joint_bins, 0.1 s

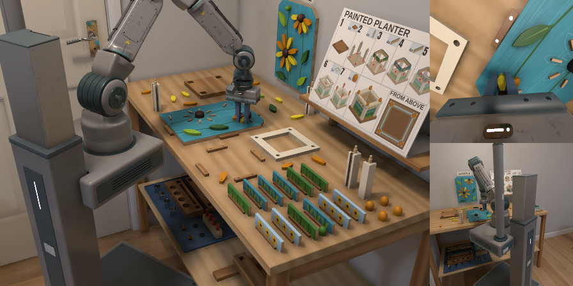R joints -1 39 -36 112 35 41 113, 482 -213 29, 0 0 -100, -19 98 0, 18. Torso joints 470. Base. Camera -777 -992 739, 72 51 -48, 58 -82 -1

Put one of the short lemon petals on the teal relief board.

128 128 128 128 128 128 128 76 128 128 128 128
